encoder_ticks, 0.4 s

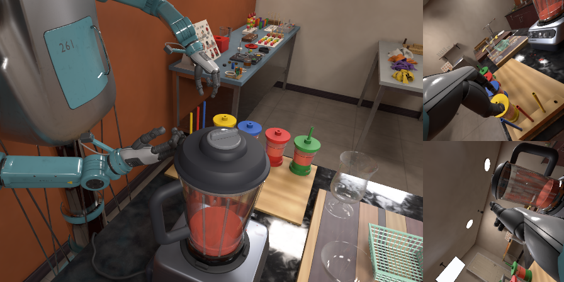R joints -15 13 -24 99 19 39 90, 382 -105 298, 46 73 51, 82 -57 8, 0, tips 65 95 80, 23 80 105, 5 84 111. L joints 43 69 -65 125 38 -46 49, 409 234 230, 6 -13 -99, -94 33 -10, 17, tips 15 -24 124, 15 -69 126, 7 -44 74. Torso joints 569. Base. Camera 562 -671 651, -12 82 -56, 98 17 5
1879,2192,1776,3170,2267,2492,3070,0,65,95,80,23,80,105,5,84,111,2535,2834,1303,3469,2484,1526,2605,17,15,-24,124,15,-69,126,7,-44,74,569,0,0,2048

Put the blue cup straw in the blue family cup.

1879,2192,1776,3170,2267,2492,3070,0,64,96,80,23,80,105,5,85,111,2581,2864,1280,3459,2594,1490,2449,7,15,-33,122,16,-59,123,6,-44,72,569,0,0,2048
